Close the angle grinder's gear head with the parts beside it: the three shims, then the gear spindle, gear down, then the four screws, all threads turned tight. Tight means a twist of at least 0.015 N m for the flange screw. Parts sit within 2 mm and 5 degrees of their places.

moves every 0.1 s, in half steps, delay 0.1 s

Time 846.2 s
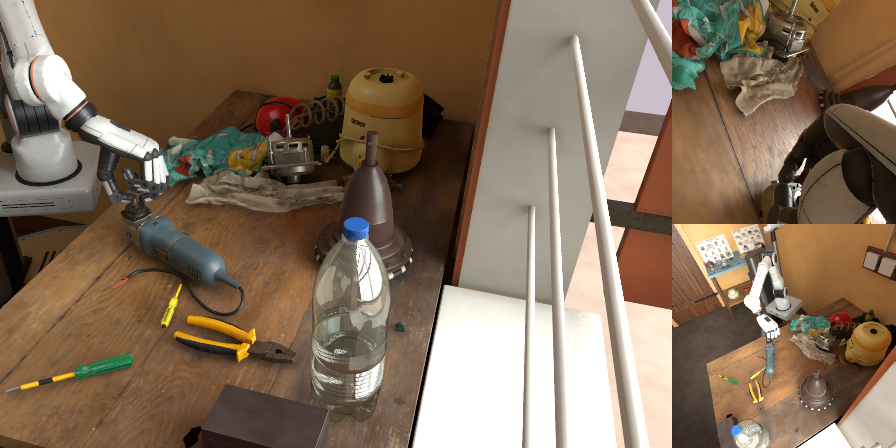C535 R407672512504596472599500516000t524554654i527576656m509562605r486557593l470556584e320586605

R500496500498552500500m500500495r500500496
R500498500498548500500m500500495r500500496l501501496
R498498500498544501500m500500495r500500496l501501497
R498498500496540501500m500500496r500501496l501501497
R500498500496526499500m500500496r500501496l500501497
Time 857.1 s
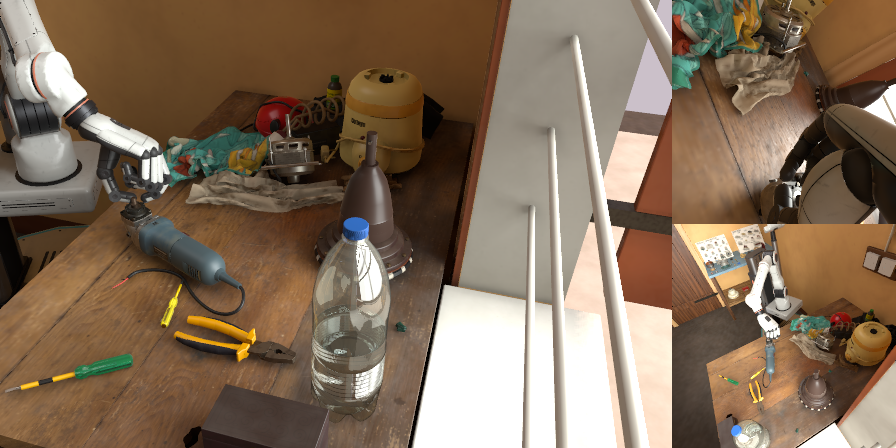C535 R407671512509595471596500530000t524553655i526581657m509563598r486557591l469558579e320586603

Rm500500503r500500502l500500502
Rm499500503l500500502
Rm499500503
Rt501501499m500500503l501499501
Ri501498499m500500504r500500501l501498503
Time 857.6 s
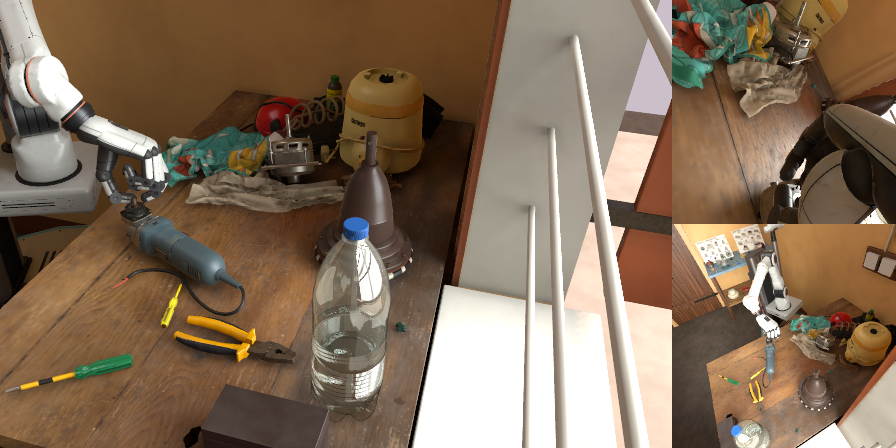C535 R407671512510596473595499532000t524553655i526581657m509562602r486557593l469557582e321586601

Ri501494500
R500500500500502502500
R500500500500520502500i500495500
R500500500500542500500t500502499i500500498m500500499r500500499l501500499
R500498502498552500500t500505499i500498498m500500496r500500496l501500497
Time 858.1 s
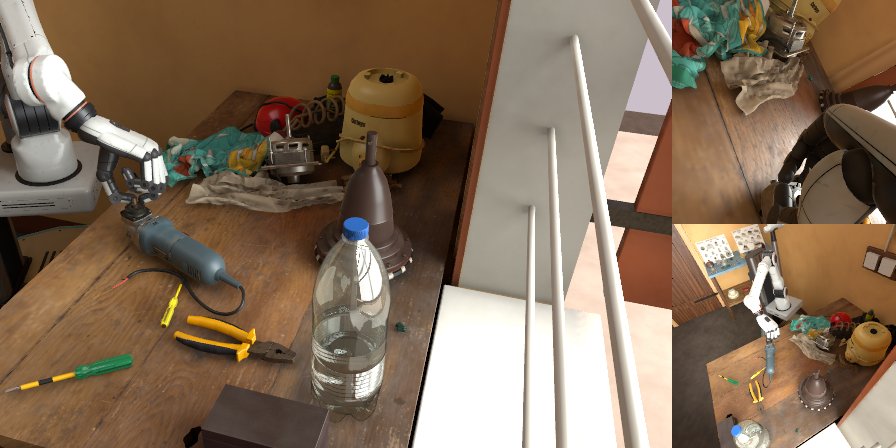C535 R407672512505596472599500517000t524553654i527575657m509562605r486557594l470556585e320586605

R500498502498554500500m500500495l501500496
R500496500498550500500t501505498i501496498m500500495r500500496l501500496
R500496500496548501500t501505498i501495498m500500496r499500496l501501496
R500496500496538501500i501494497m500500496r499500496
R500496502498520500500t501506497m500500496r500501496l500501497
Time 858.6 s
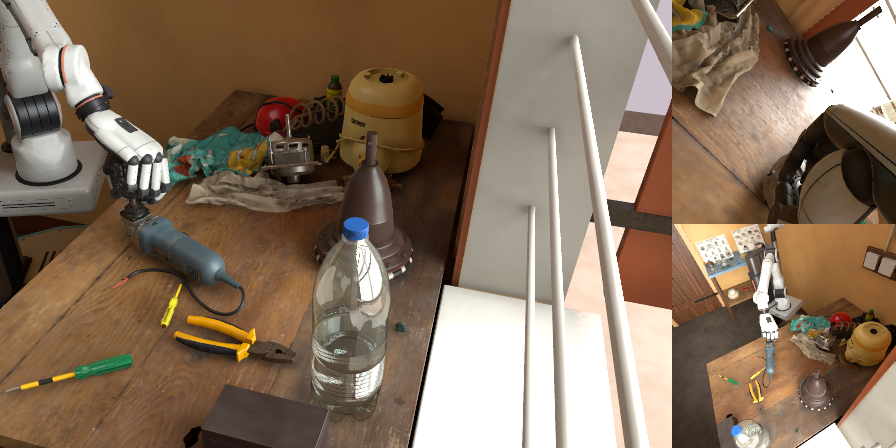C535 R406672512492596473596501472000t524555655i527576657m509562597r486557587l470557578e317584612

R500498502498506500500m500500496r500501496l500501497
Rm500500496r500501496l500501497
Rt501505498i501496498m500500496r500501496l500501497
Rt500503499i500498499m500501497r499502498l500501498
Rt500502499i500499499m500501500r500501500l500501500
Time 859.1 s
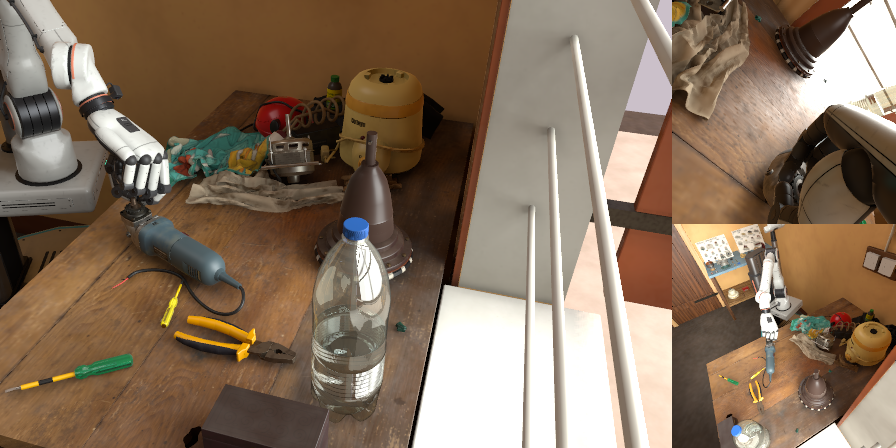C535 R406672512491596473595500469000t524555655i526576657m509563591r486559581l469559574e316584613

R498498500500498500500t500501500i500499500m500500502r500499501l500500501
R498498500500492500500t500499500i500501500r500499501
R500498502500476500500t500498500i500501500
R500500502500462500500t500497500i500502500
R500500502500452500500t500499500i499503500m500500503r500499503l500499502
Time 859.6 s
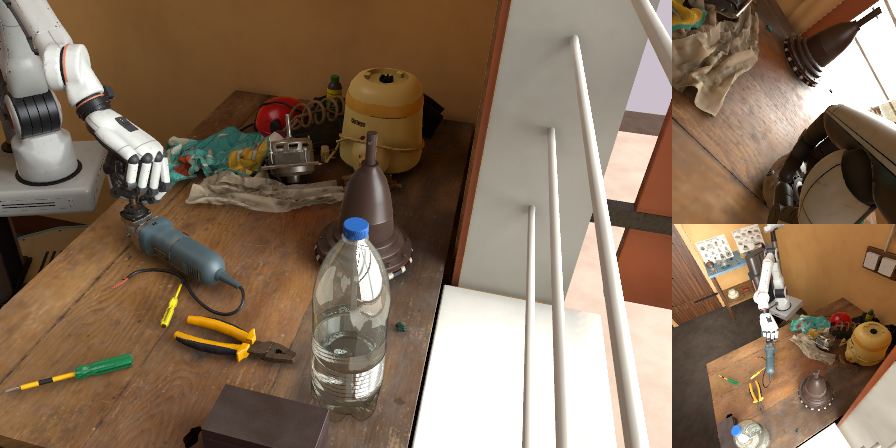C535 R406672512495596471599500486000t524553655i526578657m509563593r486558582l469559574e317584611

R500500502502446499500m500499507r500500505l500500504
R500498502502446499500m500499507r500499505l501498506
R500500502502448499500m499500507l501499504
R500500502502464499500m500500503r500500503
Rm500500503r500500503l500500502
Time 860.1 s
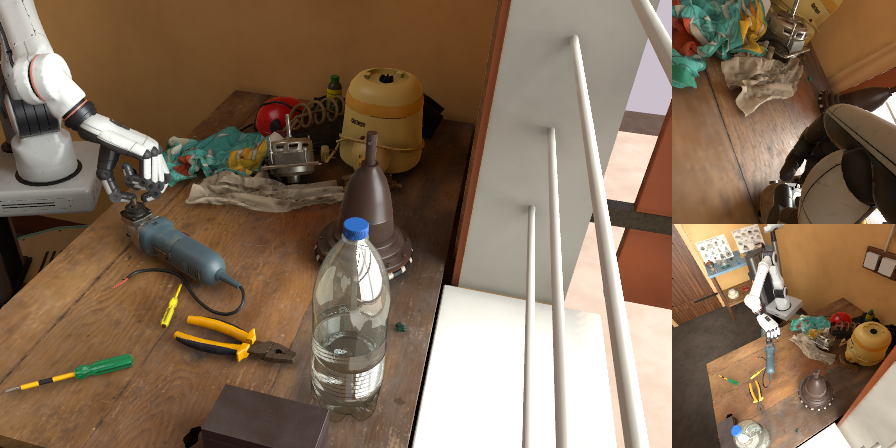C535 R407671512510595471595500531000t524553655i526581657m509561602r486557589l469557581e321586602

Ri500499499m500500503r500500503l500500502
R500500502502500500500r500500503
Rt501501499l501499501
Ri500498500m500501501r500500502l501499502
Ri501495500
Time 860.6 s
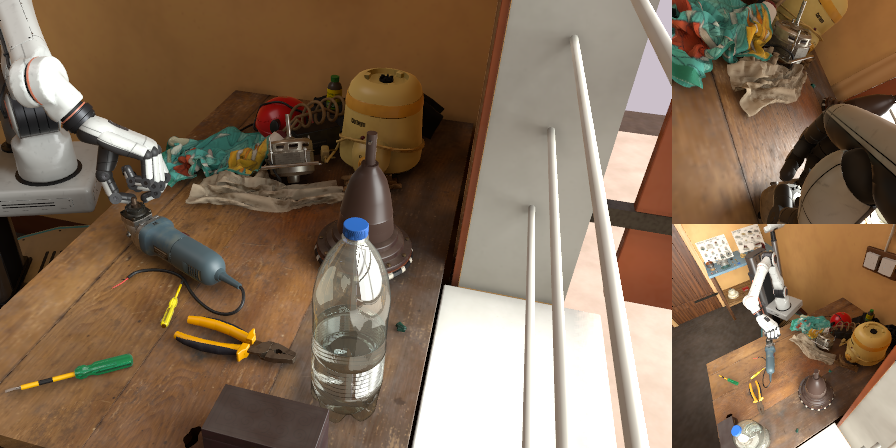C535 R407672512510596472595499532000t524553655i526580657m509561605r486557593l470556583e321586601

R500500502500504502500
R500500500500520502500i500500499
R500498500500538500500t500503499i500499499m500500499r500501499l500500499
R500496502498548500500t500506498i500496498m500500496r500500496l500500496
R500498502498552500500t500504499i500497499m500499495r500500496l501500496
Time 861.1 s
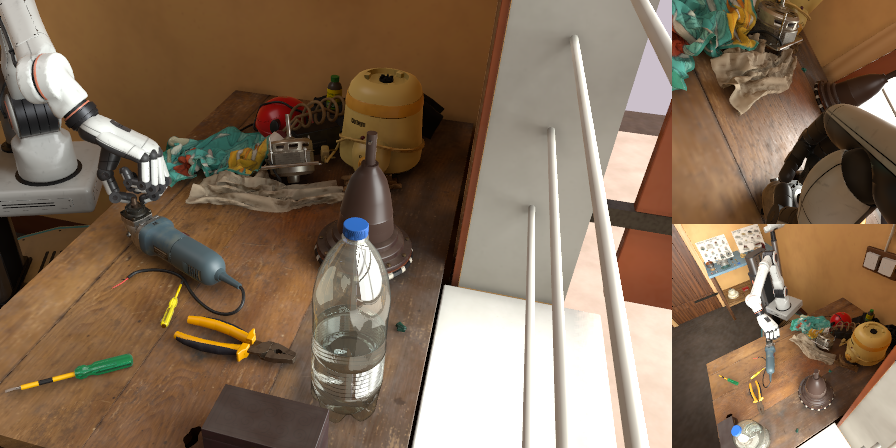C535 R407672512502596472600500508000t524554654i526576656m509562604r486557592l470556583e319585607

R500498500498550500500t500504499i500497499m500500495r500500496l501501496
R500498500498548501500t501505498i501496498m500500495r500500496l501501497
R500496500496532501500i501495498m500500496r500500496l500501497
R500498500496514499500t501506497i501494497m500500496r500501496l500501497
Rm500500496r499501496l500501497
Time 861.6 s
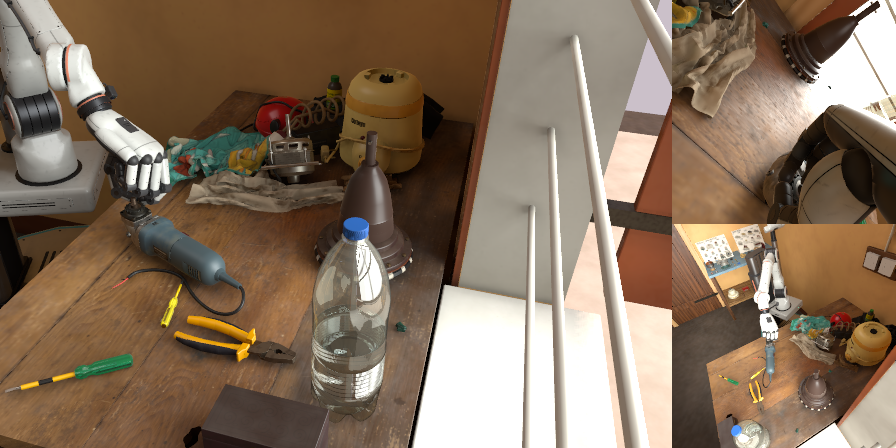C535 R406672512492596472596500474000t525555655i526576657m510562596r486557585l470557577e317584612

Rm500500496r499501496l500501497
R500498502m500501496l500501497
Rr500501498
Rt500503499i500497499m499500500r500501500l501500500
R498498501500498500500t500499500i500501500m500499502r500500501l500499502
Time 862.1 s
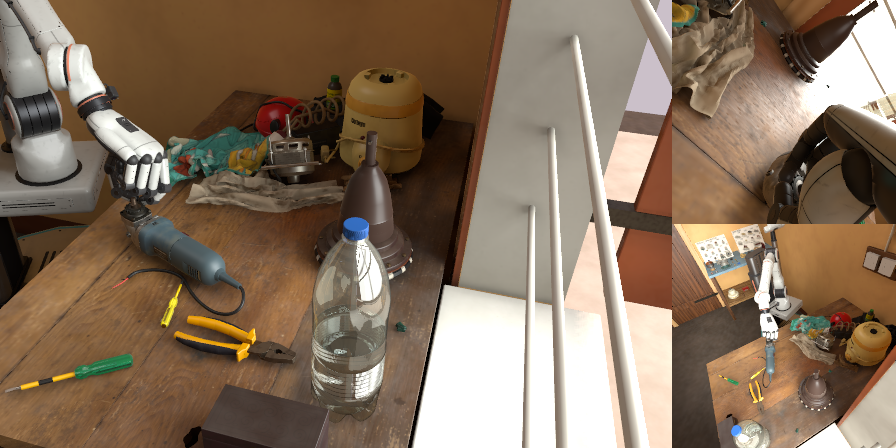C535 R406672512492596472597500474000t525555655i526576657m509563591r486558581l469559573e317584612

R498498501500486500500
R498498501502468500500t500498500i500502500l500500501
R500500502502454500500
R500500502500450498500i500503500m500500503r500499503l501500502
R500498502500450498500r500498504l500500504
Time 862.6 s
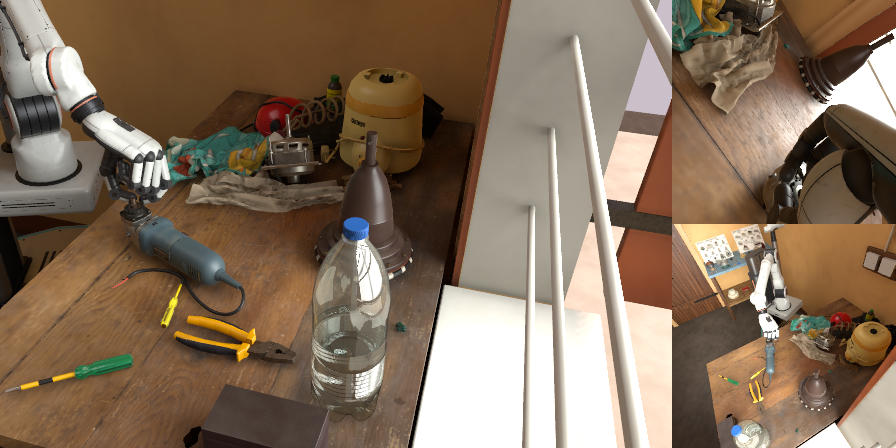C535 R407672512501595470600500505000t525553655i526579657m510562593r486558583l469558575e318585608

R500500502502450499500m500497506r500499508l501498507
R500500502504460501500m499500509
R500500502504482501500r500501505l501498504
R500500502502496500500m500501503l500500502
Rm500501502r500501502l500500502
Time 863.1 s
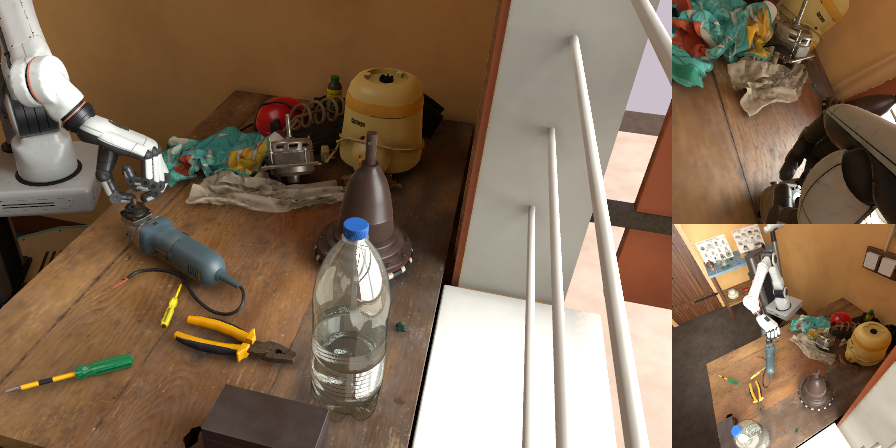C535 R407672512509596472595500532000t525553655i526581657m509561603r486557592l470556583e321586602

hold
Rt500505500i500495500m500501502r500500501
hold
Rt500500499i500495500
Rt500501499i500499499m499500500l501500499
Rt500503498i500499498m500500496r500500496l501500496
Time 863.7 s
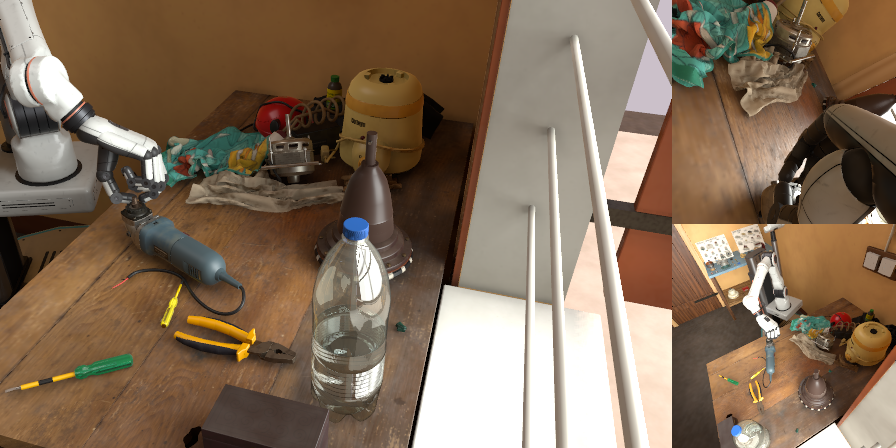C535 R407672512509596472595500532000t524554655i526576657m509562605r486557594l469556585e321586601

hold
Rt500505498i500498499m500500495r500500496l501500496
Rm500500495r500500496l500501497
Rr500501496l500501497
Rt501506497i501496498m500500496r500501496l500501497
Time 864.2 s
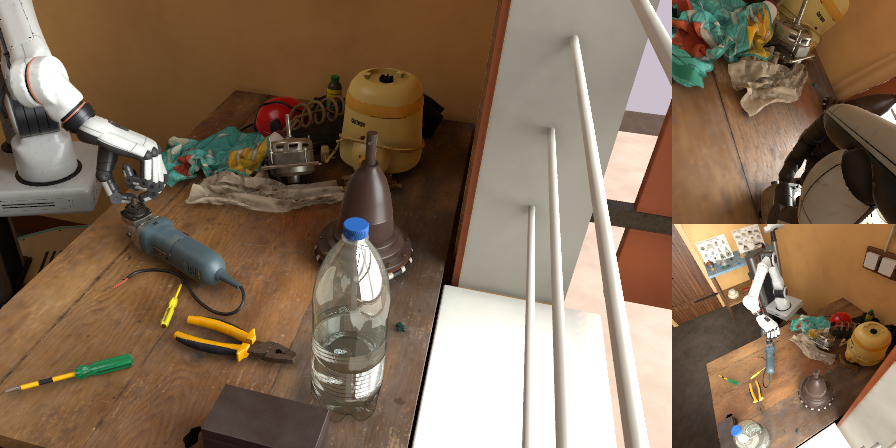C535 R407672512509596472595500532000t524554655i526576656m509562598r486557587l470557579e321586601

R500498498500502500500t501507497i501495498m500500496r500501496l500501497
R499498498500514500500t501506497i501496498m500500496r499501496l500501497
R500500500500534500500m500500496l500501497
R502500500500550500500m500501496r499501497
R500500500498554501500t500507497r500502498l500501498
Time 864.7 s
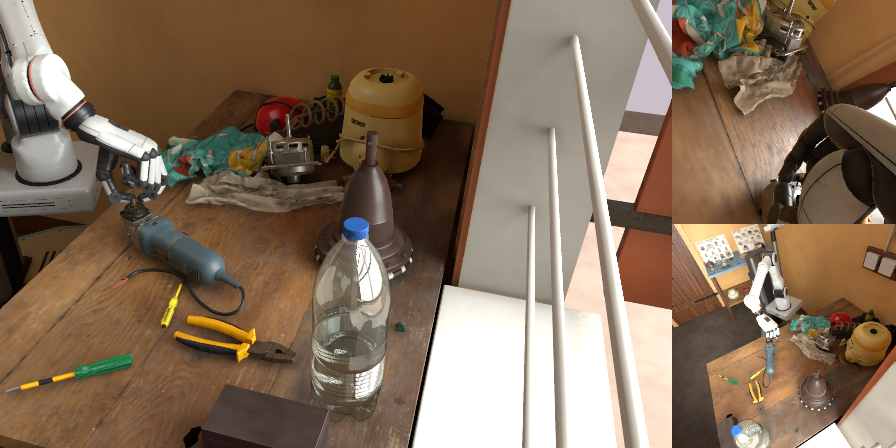C535 R407672512504596472599500515000t525554655i527576656m509562592r486558582l469558574e319585606

R500500500496550501500i500495498m500501498
R500500500498546500500m500501499r500502499
R500500500498542500500i501495498
R500500500496524501500
hold
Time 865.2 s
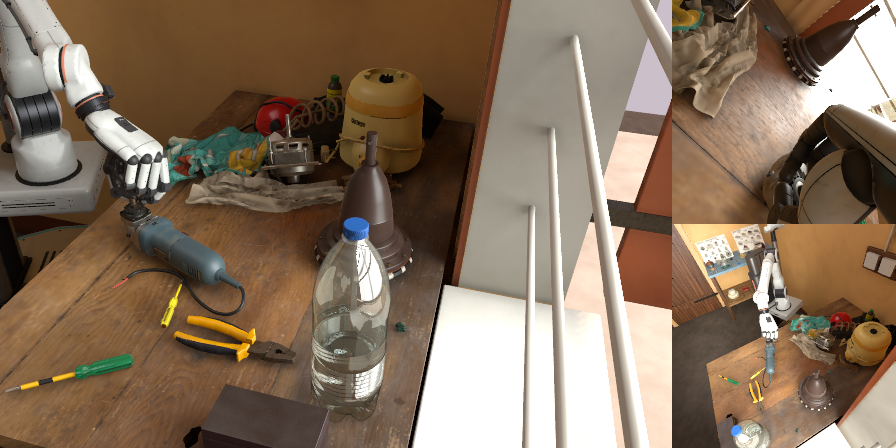C535 R406672512492596473596500471000t524555655i526576656m509564589r486561580l469559572e317584612

R500498500498500500500
hold
hold
R500500500500498500500t501505497i501496498
R498500500500494500500t500502499i500499499
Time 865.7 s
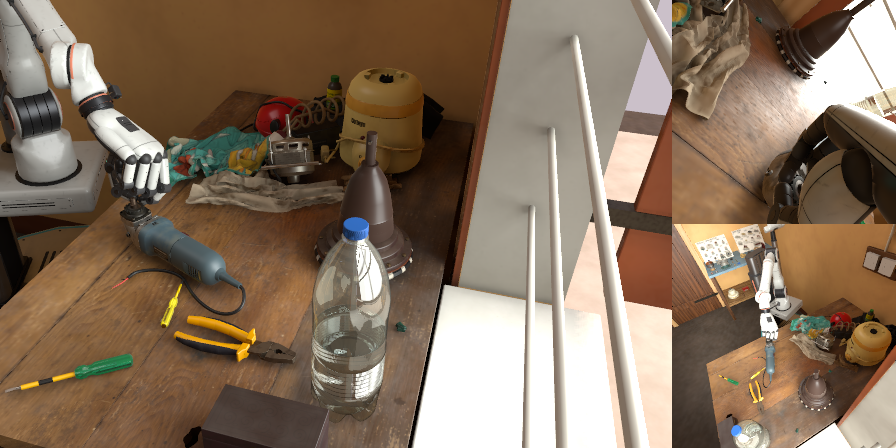C535 R406672512491596472596500470000t524554655i527576656m509564589r486561580l469559572e316584613

R498500501500480500500t500499500i500501500
R498500501502464500500t500498500i500502500
R498500501502454500500t500497500i500502500
R498500501500450498500t500499500i500503500m500499503r500499502l500499502
R500498502500444498500i499502500m500499508l501497504
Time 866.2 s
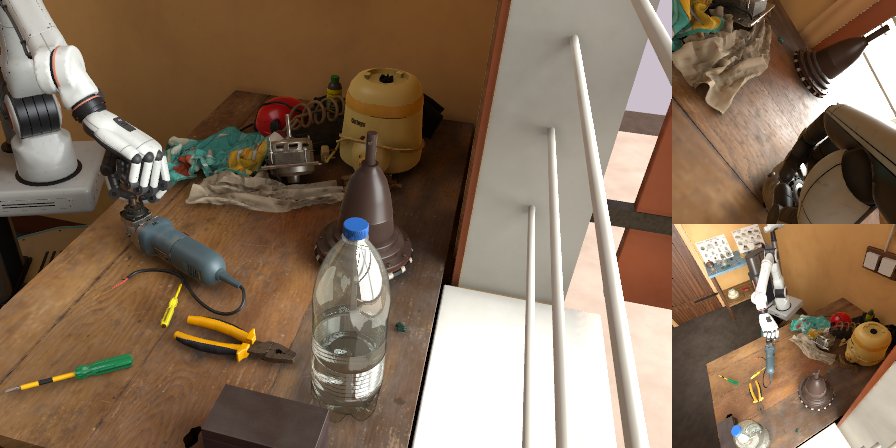C535 R406672512499596470600501499000t525552655i527578656m509564589r486561580l469559572e318585608

R498500500502440500500m500499508r500497508l501497508
R498500500504446501500m499500509r500498506l501499505
R498500500504468499500m499502505l501500503
Rm500500503r500500503l501500502
Rm500500503l500500502
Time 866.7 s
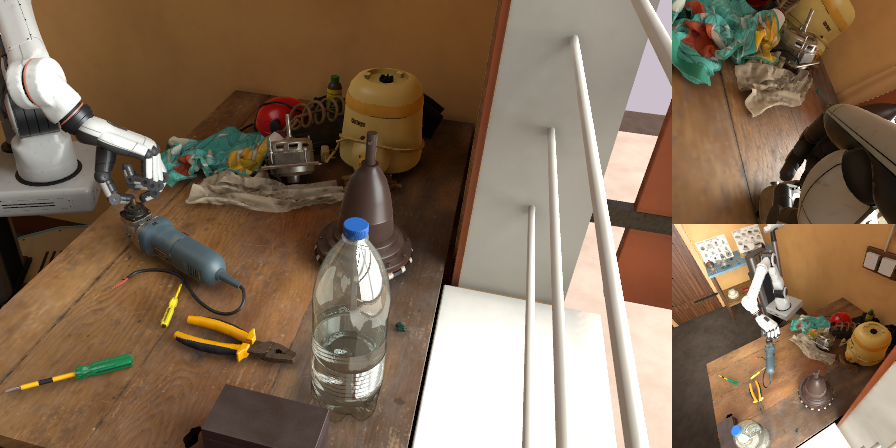C535 R407671512512595473592500540000t525553655i526580657m509563601r486558588l469556580e322587599

Rr500500503l500500502
Rt500504499i501497500m500499504r500500504l501499503
Rt500506499i501495500
R500500502500508500500
R501500502500530502500t500500499i499500500
